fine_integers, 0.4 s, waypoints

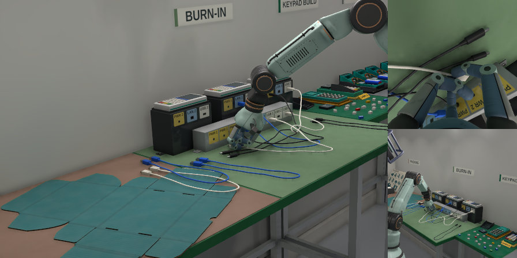R 535 326 801, 33 11 -94, 89 29 34, 14, tips 0 28 100, 8 2 128, -8 2 128. Base. Camera -528 1545 1338, 69 -67 -27, -70 -71 -6
53499,32597,80129,17037,23554,4139,1369,0,2766,9972,832,192,12784,-806,215,12813,0,0,0

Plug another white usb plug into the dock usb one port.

53500,32598,80829,17037,23554,4140,52,0,2766,10066,-18,197,12214,55,135,12246,-14,3,0
